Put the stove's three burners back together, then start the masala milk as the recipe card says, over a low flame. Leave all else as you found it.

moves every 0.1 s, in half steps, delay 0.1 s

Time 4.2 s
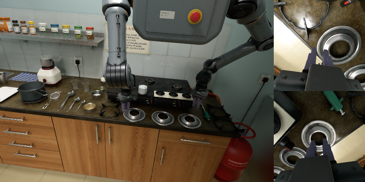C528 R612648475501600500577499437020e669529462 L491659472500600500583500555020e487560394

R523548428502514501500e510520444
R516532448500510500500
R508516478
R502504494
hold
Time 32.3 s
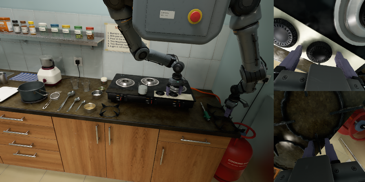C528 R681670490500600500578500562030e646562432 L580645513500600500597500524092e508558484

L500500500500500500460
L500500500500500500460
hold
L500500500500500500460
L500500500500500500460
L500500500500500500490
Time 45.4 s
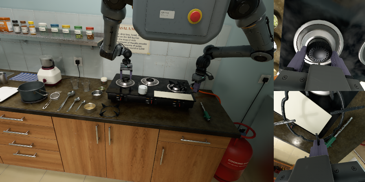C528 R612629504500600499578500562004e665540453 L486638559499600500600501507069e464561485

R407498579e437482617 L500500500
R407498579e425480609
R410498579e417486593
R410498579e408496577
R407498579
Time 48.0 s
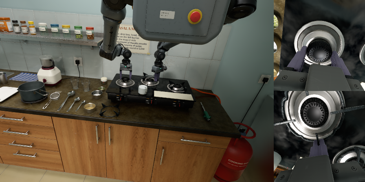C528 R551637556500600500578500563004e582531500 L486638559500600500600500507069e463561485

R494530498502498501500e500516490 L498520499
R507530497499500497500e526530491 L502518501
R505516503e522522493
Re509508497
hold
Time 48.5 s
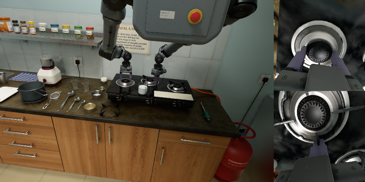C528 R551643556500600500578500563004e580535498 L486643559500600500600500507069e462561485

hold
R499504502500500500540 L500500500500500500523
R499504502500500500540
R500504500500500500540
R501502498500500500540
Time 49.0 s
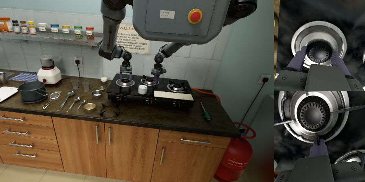C528 R551643557500600500578500563004e579534498 L486643559500600500600500507069e462561485

R501502498500500500540
R499500502500500500540 L500500500
R499500502500500500540e506506499
R498500499500500500540e507506497
R501500498500500500540e503502499
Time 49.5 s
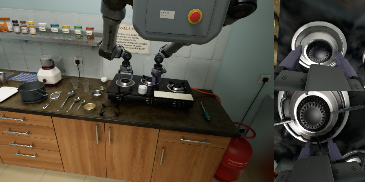C528 R551643557500600500578500563049e580535497 L486643559500600500600500507092e462561485

R500500500502500501537
hold
hold
hold
hold
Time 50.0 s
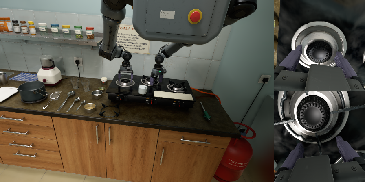C528 R551643557500600500578500563094e580535497 L486643559500600500600500507092e462561485

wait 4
R499496502 L500496500
R499476502e522506503 L501480498
R500456500e551516504 L501462498
R503450499e551512504 L501454503
R501456498e534504504 L499460502
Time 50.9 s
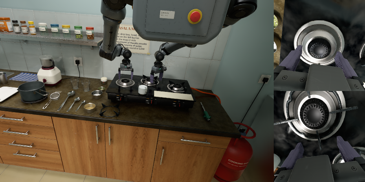C528 R551637557500600501577499563094e586537498 L486637559500600500600500507092e463561485

R498474499e515500503 L499476502
R501492498e502500501
Re497500501
hold
hold
hold
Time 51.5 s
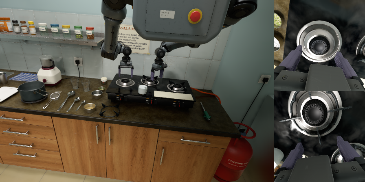C528 R551632557500600500578500563094e591537498 L486633559500600500600500507092e465561486

R500498500
R501498498
hold
hold
hold
R504498473 L485500483500492500478
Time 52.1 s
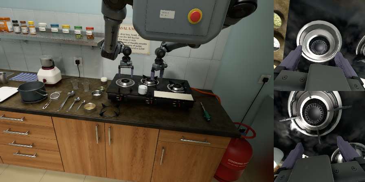C528 R551632556500600500578500563094e592538498 L486633559500600500600500507092e465561486

R510498444498498499500 L467498463500484500500e507530454
R519508409498496499500 L447500439502474501500e525544425
R523512389499494502500 L431500428502466501500e540548406
R526514377499492502500 L420502418503462502500e546540398
R523516378500492500500e574542442 L417502416502460504500e544534397
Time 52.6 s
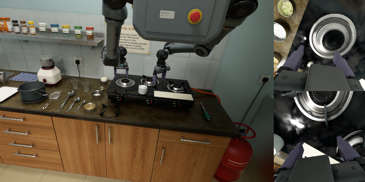C528 R555633535500600500575500566094e611553485 L473632546500600502596500529070e472571465

R522518377500494500500e578516461 L415500415502460504500e536524401
R525518376498494499500e578494478 L417498416503460502500e526514413
R525518376498492499500e573482489 L417496416502460504500e517506429
R525520376497492501500e563478493 L416498418502462504500
R525526376497494501500e553492476 L417498419503462502500
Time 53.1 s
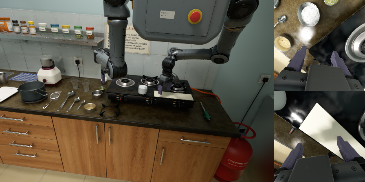C528 R561638502500600501570499571094e631552478 L450632523496600504578501562070e480575444

R523534378499494502500e545510456 L419498417502460501500
R522544384500494500500e539522440 L422498420501462503500
R521550398500494500500e531522437 L429498427502466504500
R516542421 L442498443502472504500
R510530446500496500500 L461500461502482501500
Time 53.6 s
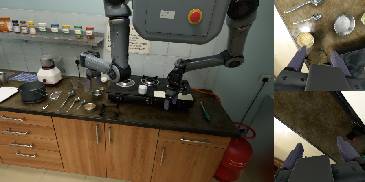C528 R567648473500600500567500575094e640556467 L431631503493600504555500584070e483575437

R506514477 L481498485500492500500
R502504494 L495498497
hold
hold
R500500500
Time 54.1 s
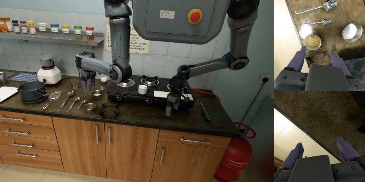C528 R568652466500600500565500576094e642557463 L425631498493600504547500588070e484575436

L499500502 B500505500
B500515500
B500526500
B500535500
B500543500
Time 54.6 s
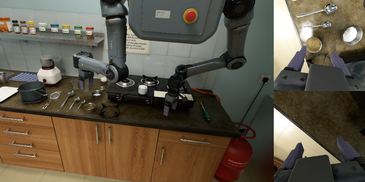C528 R561652467500600500565500576094e632557464 L417631499492600504547500588070e474575437

B500551500
B500557500
B500562499
B500565499
B500566500
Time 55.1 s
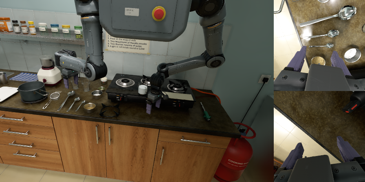C528 R530652470500600500565500576094e600557467 L387631502492600504548500588070e442575441

B500566500
B499564500
B499560500
B500555500
B500549500
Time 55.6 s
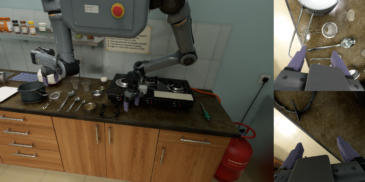C528 R498652473500600500565500576094e572557470 L355631505492600504547500588070e414575443

B500541500
B500532500
B500522499
B500512499
hold
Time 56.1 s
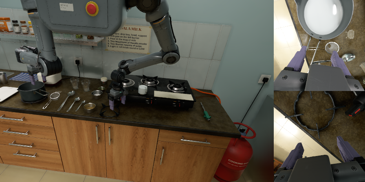C528 R476652475500600500565500576094e550557472 L334631508493600504548500588070e392575446

hold
hold
hold
hold
hold
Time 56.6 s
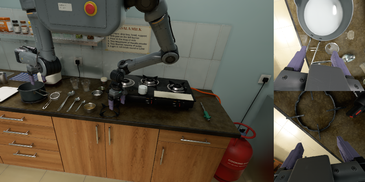C528 R477652475500600500565500576094e550557472 L334631508493600504548500588070e392575446

R500518500500500500460
R501538503500502500460
R499552502500504500460
R501558503
R499550502500502500460
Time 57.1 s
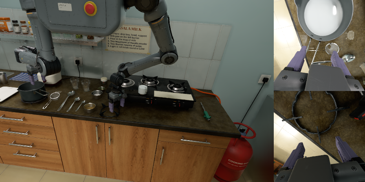C528 R477659476501600500567500575080e548558472 L334631508493600504548500588070e392575446

R499538502502500501465
R500532500
R503528499
R500516500
R500504500
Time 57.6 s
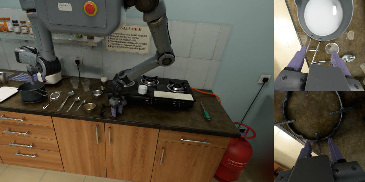C528 R477670476500600500567500575040e544560471 L334631508493600504548500588070e392575446

hold
hold
hold
hold
R500500500500500500470
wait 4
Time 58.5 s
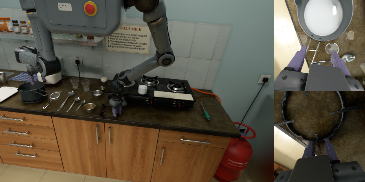C528 R477671476500600501567500575031e544560471 L334631508493600504548500588070e392575446

hold
hold
hold
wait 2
R498492479e503498499 L493520495500508500500
R495482458e510500492 L487544491500518500500
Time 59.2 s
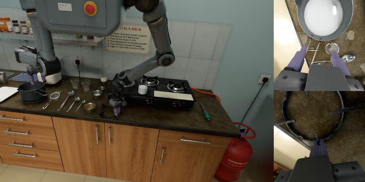C528 R477670476500600500567500574004e544560471 L334632508493600504548500588070e390575444

R492464451e519498486 L480566484500524500500
R496440463e525492485 L480578484500526500500
R498410489e531488487 L487572486503516499500
R502390508499502502500e525490488 L496558495503506499500
R513392538e514490500 L503552499
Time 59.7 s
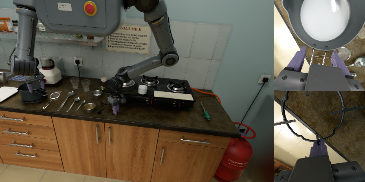C528 R475657467500600500567500574004e550559468 L329648505493600505563500578070e370570430

R518408566500504500500e504488519 L500550500
R525440595501506498500e501476544 L498546499
R531472614499506497500e506460565 L498538499
R534486623500506500500e508456559 L502522501
R533490622500508500500
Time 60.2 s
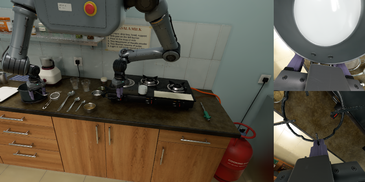C528 R481637486501600500570500572004e553552476 L329661504493600505563500577070e364569429

R532492619502508501500
R531492621503506502500
R534490623502506501500
R533490622502508501500
R530494618503508499500
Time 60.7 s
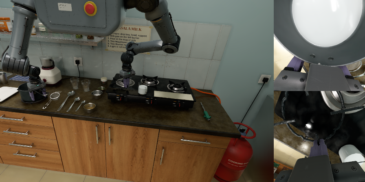C528 R490635519500600499574500567004e553545487 L330662504493600506563500577070e364568429

R530498605503506499500
R523508579502504501500
R515518549502504501500
R507514522 L498500499
R501504506
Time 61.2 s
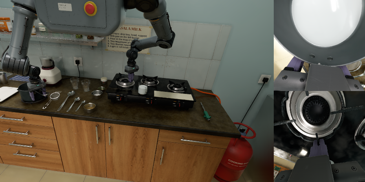C528 R497636544500600499578500563004e546541496 L330662505493600506563500577070e364568429

hold
hold
R500512500 L500500500500500500460
R500524500 L500500500500500500460
R498528499e491504503 L500500500500500500460
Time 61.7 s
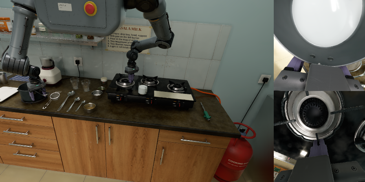C528 R497639545500600500578500563004e545541496 L330662505493600506563500577070e363568429

R500524500
R501512503 L502500501500500500460
R500504500 L500500500500500500460
L500500500500500500490
L500500500500500500490
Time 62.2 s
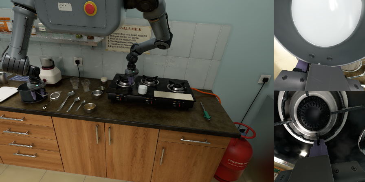C528 R497643545500600500578500563004e543542496 L330662505493600506563500577046e363568429

L500500500500500500490
hold
hold
hold
hold
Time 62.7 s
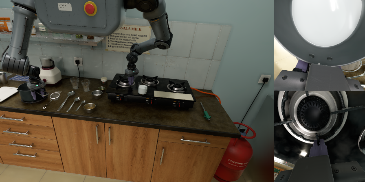C528 R497643545500600500578500563004e543542496 L330662505493600506563500577046e363568429

hold
hold
R500500500500500500540 L500484500501500503500
R500500500500500500540 L499468502504500505500
R500500500500500500540 L498462503505500506500
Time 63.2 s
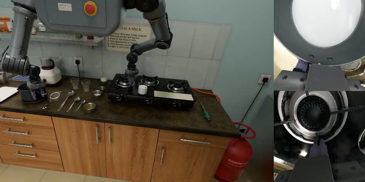C528 R497643545500600500578500563004e543542496 L330659504492599506563500577045e364568428

R500500500500500500540 L496466502504500505490
R499500502500500500540 L497476505504500505490
R497498501500500500540 L496484502504500505490
R497478501500500500540
R500456500500500500540 L496492502
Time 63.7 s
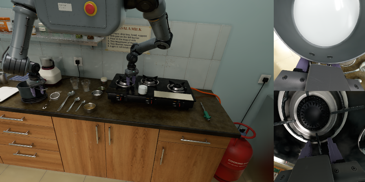C528 R497641545500600500578500563054e544542496 L330655504491599507563500577045e366568426

R501448503500500500540
R499454502 L497494505505500506500
R497474501
hold
R500500500
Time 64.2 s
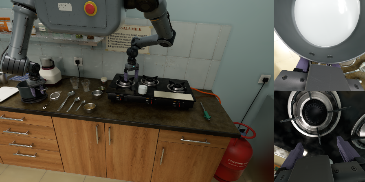C528 R497632545500600500578500563094e547539497 L330655505490599508563500577044e366568426

R499500502 L496494502504500505500
hold
L497494501
hold
hold
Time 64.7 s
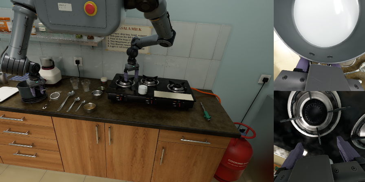C528 R498632545500600500578500563094e547539497 L330655505490599508563500577044e365568425

hold
hold
L495492504
hold
hold
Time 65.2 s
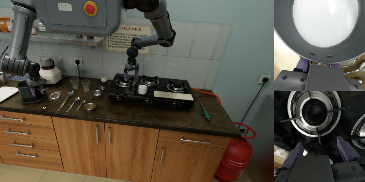C528 R498632545500600500578500563094e547539497 L330654505490599508563500577044e365568426

hold
R502494501505504503500 L509474504507504507500
R508486503513508509500 L530454509510506510500
R515480503523514513500 L567452515509512508500
R521474505529520518500 L598458519504518505500
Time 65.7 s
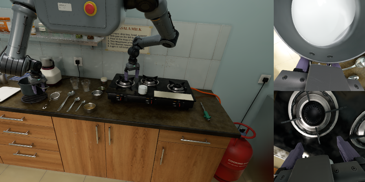C528 R499629545495599510582499558094e555539491 L337648506487598512567500574044e368567420

R528468502536524522500 L613462527502522504500e508494488
R536464498540526523500 L616464526502524504500e496494495
R545468485541526521500 L618464526505524503500e483492500
R553472473542526519500 L617464524505522503500e470492508
R564478457544526518500e563466366 L615466523505522503500e462496523
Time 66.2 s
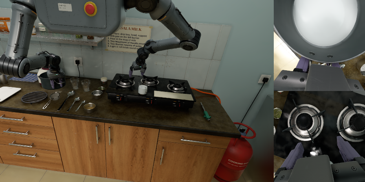C528 R510621542484587547593498536094e578534464 L370639513489599513581501558044e369567419

R575484445543526515500e546470362 L612468524506522502500e459500538
R574490427543522512500e531468381 L614472525506522502500e461504553
R566492414539516510500 L616474526505522503500e469508566
R546498401532508507500 L620478527505524503500e480512578
R523508392523498506500 L620482527506524502500e494512586
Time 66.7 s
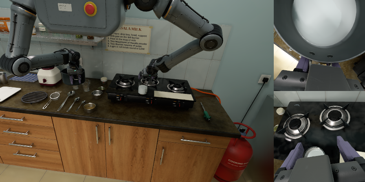C528 R527618524485566574598500519094e587527439 L399633519492599514591501542044e365569428

R508514386517492504500 L616482529508522503500e509510586
R502518387516490501500 L619480528508522503500e523510584
R497530413524492504500 L622480528506524502500e538508579
R489544449535494509500 L622480528506522502500e547502576
R484550491541496511500 L621480530508522503500e553498575
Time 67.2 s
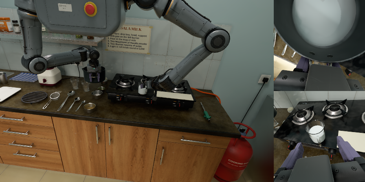C528 R528625496476545586596500526094e583531426 L436629526495599515598502519044e376574454

R484548523539498510500 L621480530509522501500e559496572
R489534534532498507500 L622480531507522500500e567490568
R493522524521500505500 L623480529506522499500e572484564
R498512513 L621482525507522500500e572478562
R498506503502500501500 L612486524507520500500e568474559
